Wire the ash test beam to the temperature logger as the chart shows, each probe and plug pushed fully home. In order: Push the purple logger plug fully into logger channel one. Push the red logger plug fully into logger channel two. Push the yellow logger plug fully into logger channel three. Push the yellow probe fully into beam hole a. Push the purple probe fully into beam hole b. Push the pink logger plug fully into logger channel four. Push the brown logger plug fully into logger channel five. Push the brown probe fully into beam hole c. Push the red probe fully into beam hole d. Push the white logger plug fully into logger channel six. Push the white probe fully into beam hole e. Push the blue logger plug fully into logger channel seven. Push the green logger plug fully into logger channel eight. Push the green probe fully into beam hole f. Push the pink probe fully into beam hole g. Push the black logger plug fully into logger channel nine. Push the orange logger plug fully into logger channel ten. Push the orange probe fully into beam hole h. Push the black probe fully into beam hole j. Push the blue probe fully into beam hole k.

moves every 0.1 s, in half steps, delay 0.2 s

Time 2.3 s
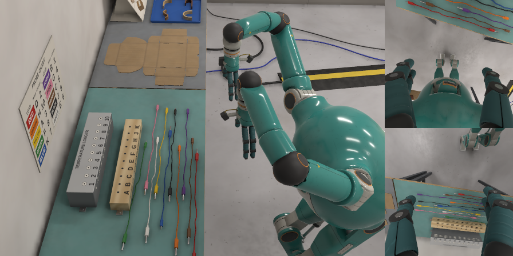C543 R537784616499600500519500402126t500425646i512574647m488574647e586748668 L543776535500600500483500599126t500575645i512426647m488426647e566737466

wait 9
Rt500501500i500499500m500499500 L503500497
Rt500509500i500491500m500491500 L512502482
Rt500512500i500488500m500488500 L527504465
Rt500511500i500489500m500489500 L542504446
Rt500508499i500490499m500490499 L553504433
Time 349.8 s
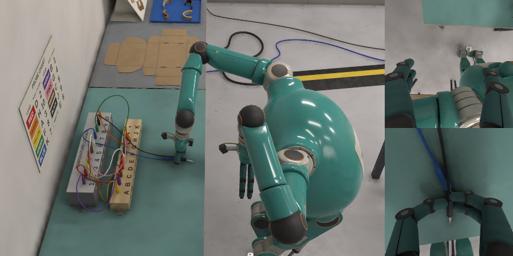C543 R487859587488599503520500598004t500489628i512509630m488512630e510773653 L540773492500600501506499600126t500575645i512426647m488426647e561752430

R498480501500496500500
R495458505497492503500
R489438510496484507500t500519486m500482489e518460527
R480424514493470513500e528452538
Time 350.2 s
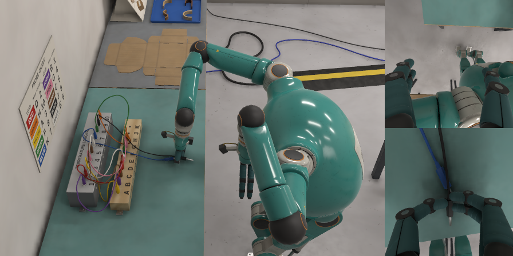C543 R486854588487599501516501599004t500489629i512509630m488512631e511770655 L540773492500600501506499600126t500575645i512426647m488426647e561752430

R469416519491458518500i500483489
R453416526490450524500
R442422529487446530500
R433426529485446536500
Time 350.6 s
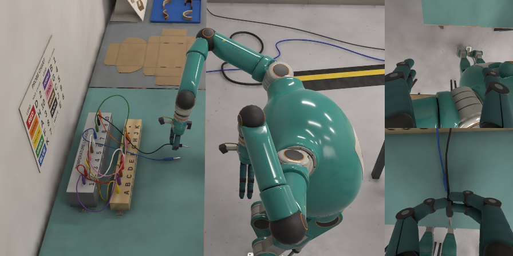C543 R480836592475596490487507599003t500489629i512508630m488511630e519761666 L540773492500600501506499600126t500575645i512426647m488426647e561752430

R431432531484450539500
R431436531479458542500
R433442531472466547500
R442452537466478547500e561518554
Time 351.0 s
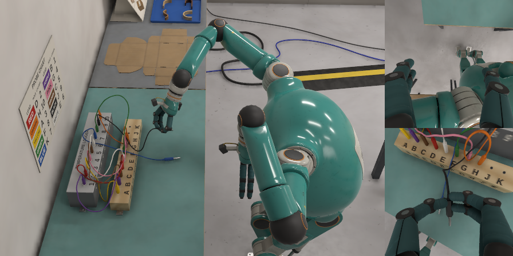C543 R464821598456583466450508586003t500489629i512508631m488511630e531761679 L540773492500600501506499600126t500575645i512426647m488426647e561752430

R449466547459492543500e561522552
R465490561452504538500e562532550
R478510573449510531500e558536543
R491522564459510523500e547548534 Le494502501
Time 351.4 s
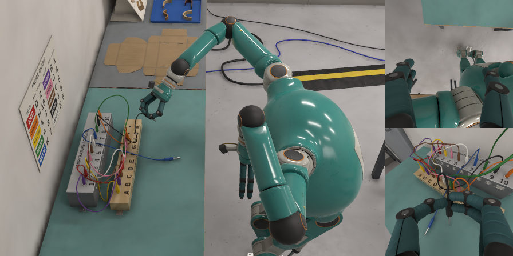C543 R453813608437552443440513579003t500489629i512508631m488511630e544766690 L540773492500600501506499600126t500575645i512426647m488426647e561752430

R494522550473508516500e535556525 Le498500501
R496518542480508516500
R496522540482508516500
R485528536486506523500
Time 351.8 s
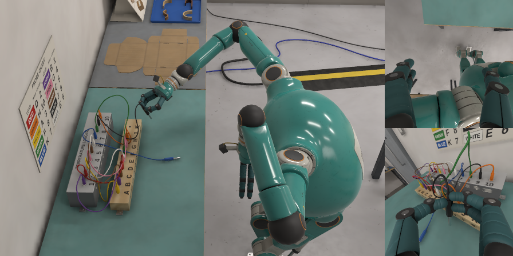C543 R452817619427528438442523578003t500489629i512508630m488511630e553776696 L540773492500600501506499600126t500575645i512426647m488426647e560752430

R471536526492502535500
R458540502501498539500
R448538477508494537500
R446530460510494527500
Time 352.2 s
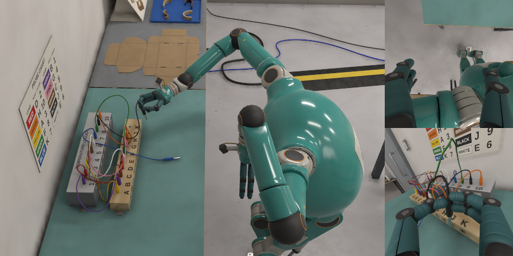C543 R446823625422507438439514578003t500489630i512508631m488511630e550787695 L540773492500600501506499600126t500575645i512426647m488426647e561752430

R451526457506498516500
R462520468504500507500
R475514477
R486508488
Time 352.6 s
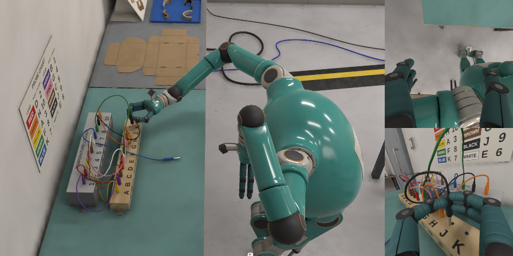C543 R435829617424500435435500576003t500489630i512508631m488511630e540798688 L540773492500600501506499600126t500575645i512426647m488426647e560752430

hold
hold
hold
R500500500
hold
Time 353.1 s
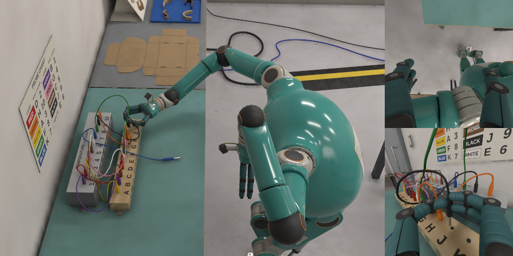C543 R434830615423500436436500577003t500489630i512508631m488511630e538799686 L540773492500600501506499600126t500575645i512426647m488426647e560752430

hold
R498502501502500500500
R496506501
R496508501501500502500
R498508501
R498510501
R500510500
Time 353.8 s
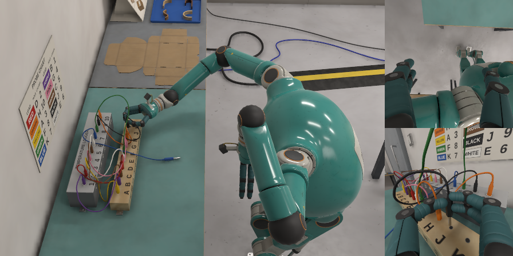C543 R433831616423500436436498577003t500489630i512508631m488511630e537800686 L540773492500600501506499600126t500575645i512426647m488426647e560752430

R500514498
R500516500
R500518500
R500520500
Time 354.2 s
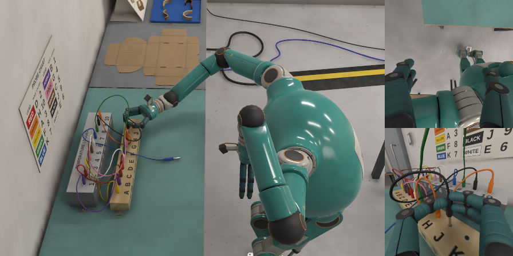C543 R433834615423500436436498577003t500489630i512508631m488511630e537801685 L540773492500600501506499600126t500575645i512426647m488426647e560752430

R500522500e494502492
R502528500e494504490
R500524500e496510493
R502530500e497514495
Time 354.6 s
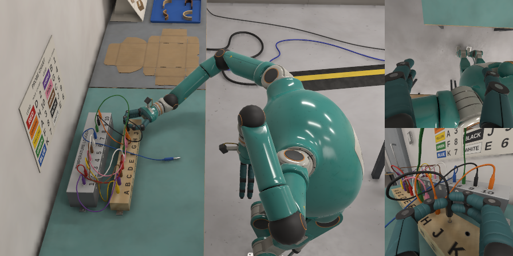C543 R433837616424499436436498576003t500489630i512508631m488511630e536802683 L540773492500600501506499600126t500575645i512426647m488426647e561752430

R500534500e496514493
R500530500e498512493
R500522500e499510496
R500524500e499512496
